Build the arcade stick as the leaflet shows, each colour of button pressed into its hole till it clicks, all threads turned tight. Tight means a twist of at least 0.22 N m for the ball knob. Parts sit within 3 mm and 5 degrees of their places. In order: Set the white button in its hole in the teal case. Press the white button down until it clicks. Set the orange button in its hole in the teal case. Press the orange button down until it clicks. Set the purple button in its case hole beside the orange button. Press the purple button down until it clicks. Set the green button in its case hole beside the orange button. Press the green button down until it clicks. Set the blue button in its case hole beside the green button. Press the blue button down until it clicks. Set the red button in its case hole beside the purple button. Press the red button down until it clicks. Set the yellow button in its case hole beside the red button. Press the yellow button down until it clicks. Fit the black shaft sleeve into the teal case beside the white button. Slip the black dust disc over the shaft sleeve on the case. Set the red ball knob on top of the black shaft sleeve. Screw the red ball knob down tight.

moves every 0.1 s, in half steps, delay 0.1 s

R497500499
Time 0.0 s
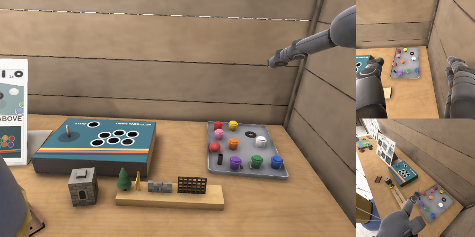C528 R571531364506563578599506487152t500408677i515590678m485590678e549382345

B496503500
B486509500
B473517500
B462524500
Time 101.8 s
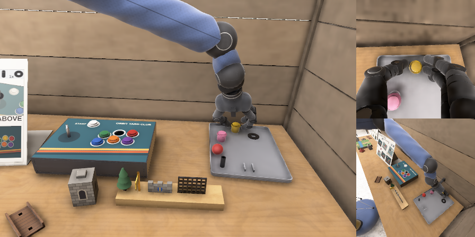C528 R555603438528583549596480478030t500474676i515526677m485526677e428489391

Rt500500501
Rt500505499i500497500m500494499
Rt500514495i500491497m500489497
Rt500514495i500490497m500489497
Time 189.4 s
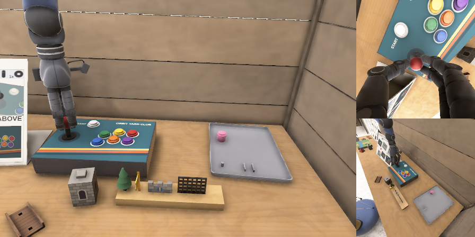C528 R422584400500600500529500404023t500476676i515521677m485521678e341434365

R503500495500602500500e527466507
R503500495500602500500
R503500495498602501500e531464508
R501500496498602501500
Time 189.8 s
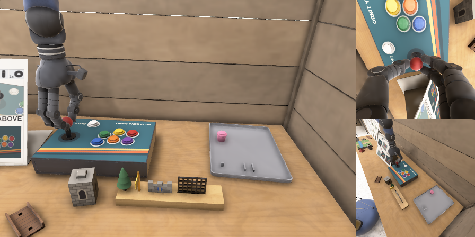C528 R423584401500600500456500410023t500476677i515522677m485522678e347426366

R503500495499602498500e531466506
R502500493499602498500
R500500494500602500500t500511496
R500502494500604500500i500493498m500491497
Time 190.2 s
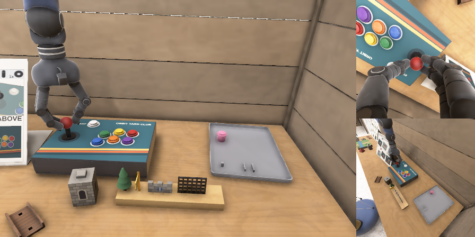C528 R423584400500600500407500464023t500476677i515522677m485522678e354419367

R500500494498604501500e541466507
R500500494498602501500
R500502494500602500500
R498502494499604498500e541470505
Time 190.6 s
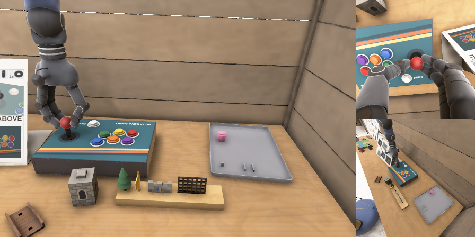C528 R423584400500600500408500538023t500477676i515522678m485522678e362412368

R498502494500594500500t500505499i500496499m500495499
R499502496500578500500t500500501i500499500m500499500
R499502496500554500500t500498500i500501500m500501500
R499502496t500497500i500503500m500503500
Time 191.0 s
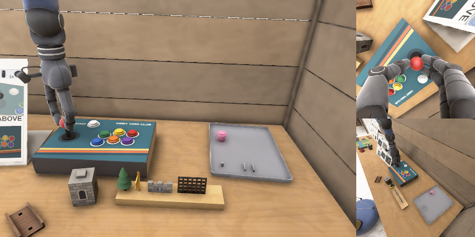C528 R423584400500600500444500583026t500475677i515523678m485523678e369406369

Rt500496499i500504500m500504500
R499500498500500500500i500504500
Ri500503500m500502500
Rt500499500m500502500
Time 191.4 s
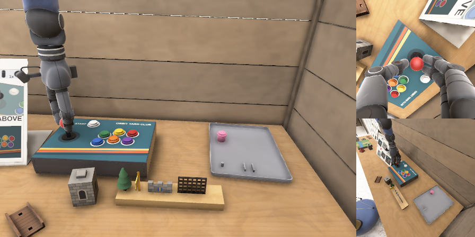C528 R423584400500600500446500584033t500471676i515527678m485527678e369406369

R499500498500476500500t500499500
R501500498500436500500
R501500498500408500500
R501500498502400499500
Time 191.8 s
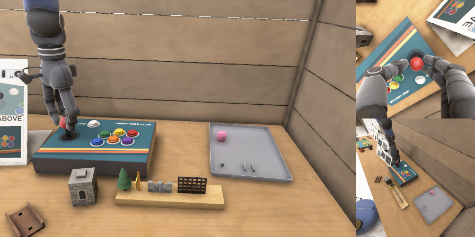C528 R423584400500600500418500557035t500470676i515528678m485528678e364410369

R499500498502398499500e464532498
R501500498500398500500
R500498500500398500500
R500500500500398500500
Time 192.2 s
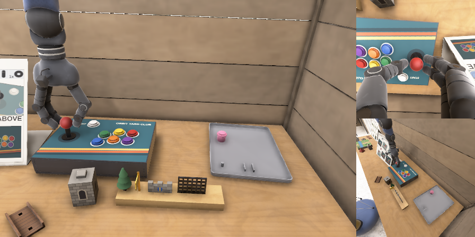C528 R423584400500600500401500485035t500470676i515528678m485529678e356417368

R498500499500398500500
R499500498502396501500e470536498
R499500498502396501500
R500500500500398500500
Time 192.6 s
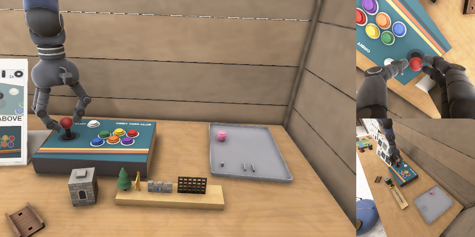C528 R423584400500600500439500421036t500470676i515528678m485529678e348425367

R498500499500398500500e476534496
R498498499500398500500
R499500496502398501500
R499500498502398501500
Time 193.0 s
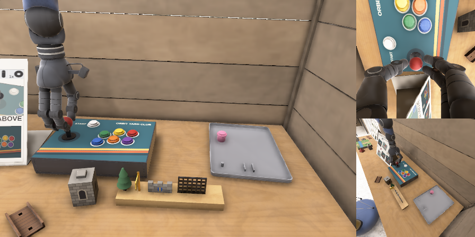C528 R422584400500600500510500400036t500470676i515528678m485529678e342432365

R499500496500400500500e481536497
R499500498500400500500
R499500496500402500500
R501500496500402500500e484532496
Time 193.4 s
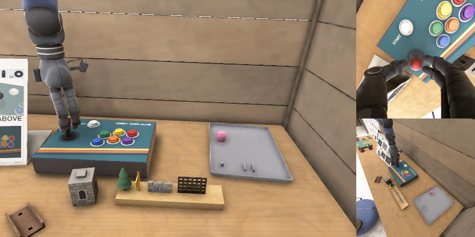C528 R422584400500600500574499433036t500470676i515528678m485529678e337440364

R499500496501402502500
R501500498501402502500
R499500496502402499500
R499500496502402499500e484532494
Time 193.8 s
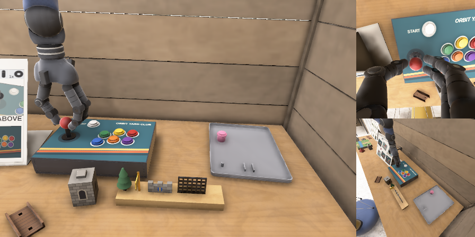C528 R422584400500600500600500499036t500470676i515528678m485529678e333447362

R499500496500402500500
R501500496500402500500
R501500496500402500500e491530496
R501500496501404502500
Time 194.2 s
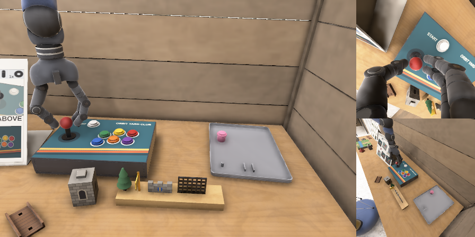C528 R422584400501600500576500565036t500470676i515528678m485529678e331454361

R501500498501402502500
R501500498500408500500t500504500i500496500m500495500
R501500498500422500500e493522498
R501498498500442500500t500504500i500496500m500495500
